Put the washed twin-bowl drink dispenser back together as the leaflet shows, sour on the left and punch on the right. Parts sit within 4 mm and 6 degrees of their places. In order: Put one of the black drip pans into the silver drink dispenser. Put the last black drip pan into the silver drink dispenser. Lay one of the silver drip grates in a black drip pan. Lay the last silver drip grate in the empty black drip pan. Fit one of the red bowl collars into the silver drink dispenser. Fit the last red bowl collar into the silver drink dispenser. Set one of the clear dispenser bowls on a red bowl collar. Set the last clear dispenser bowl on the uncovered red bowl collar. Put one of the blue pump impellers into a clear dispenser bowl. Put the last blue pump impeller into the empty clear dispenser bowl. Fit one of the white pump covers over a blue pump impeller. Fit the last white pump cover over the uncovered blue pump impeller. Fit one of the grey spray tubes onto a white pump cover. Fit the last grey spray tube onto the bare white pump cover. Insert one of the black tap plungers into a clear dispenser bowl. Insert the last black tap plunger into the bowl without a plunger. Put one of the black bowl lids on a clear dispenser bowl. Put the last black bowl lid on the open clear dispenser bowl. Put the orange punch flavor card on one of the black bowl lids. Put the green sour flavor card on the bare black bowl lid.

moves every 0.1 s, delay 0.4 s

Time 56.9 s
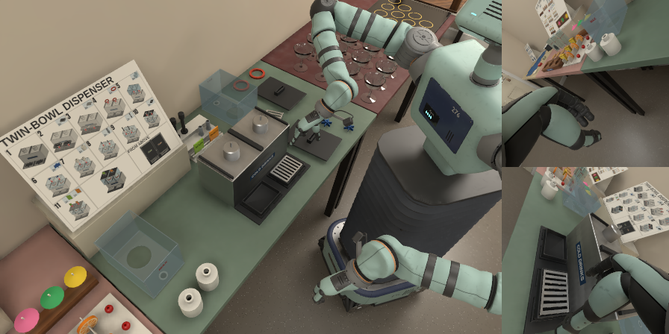C552 R544712445499600500403499477056t513492604i512584605m505536562e560642522 L547722323500600500594500534015t513475605i518447605m504447605e636660302

R482501547501511500500
R482509546501511500500
R483516545500511500500
R486523542500511500500
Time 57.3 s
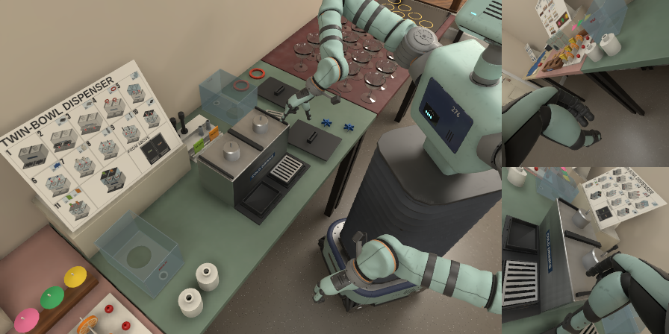C552 R536704464500600499400500490056t513492604i512585605m505536562e572637537 L547722323500600500594500534015t513475605i518447605m504447605e636660302

R488530539500511500500e504506504
R490536534501511501500
R492539530501510501500
R495540524500508500500
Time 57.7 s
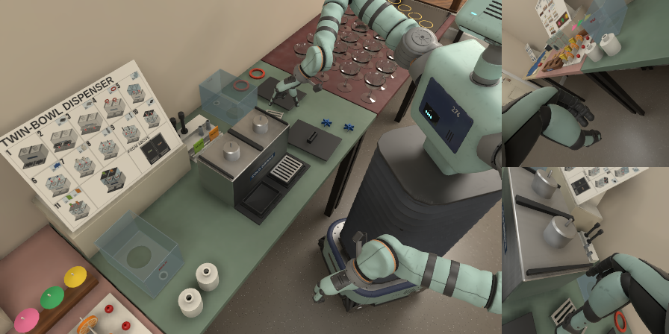C552 R528708484500600499400500507056t513492604i512585605m505536562e582638547 L547722323500600500594500534015t513475605i518447605m504447605e636660302

R498538519500507500500
R499529513500505501500
R500520507
R501510503500501500500
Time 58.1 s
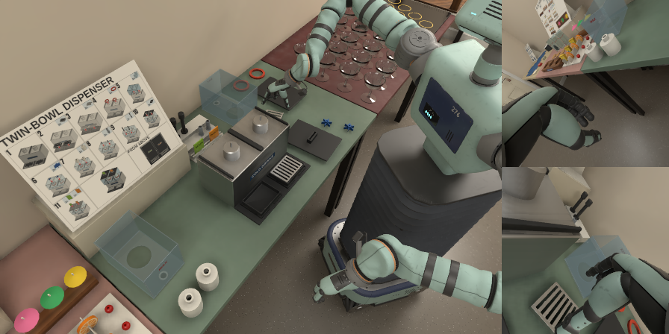C552 R523724500500600500403500524056t513492604i512585605m505537562e583643548 L547722323500600500594500534015t513475605i518447605m504447605e636660302

hold
hold
hold
hold
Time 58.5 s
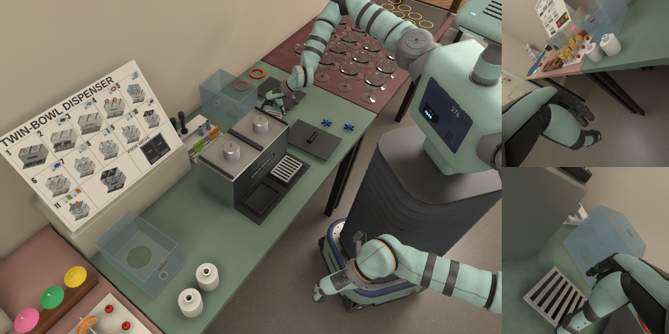C552 R521738506500600499405500531056t513492604i512585605m505537562e580649547 L547722323500600499594500534015t513475605i518447605m504447605e636660302

hold
R501498500
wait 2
R501504499501500500500
R501510498
R501515499
R501517500500500501500
R501515500
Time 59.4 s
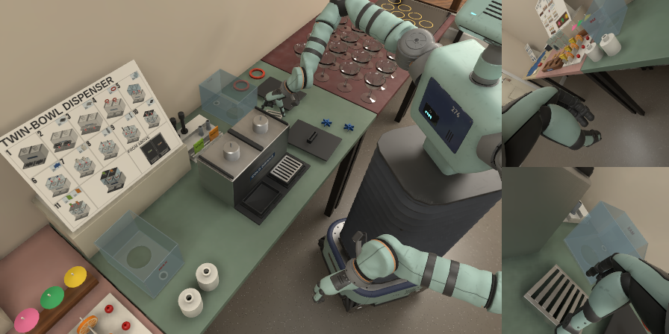C552 R522738506500600499405500531056t513492604i512585605m505537562e580649547 L547722323500600499594500534015t513475605i518447605m504447605e636660302

R501510500
R501504500
hold
hold
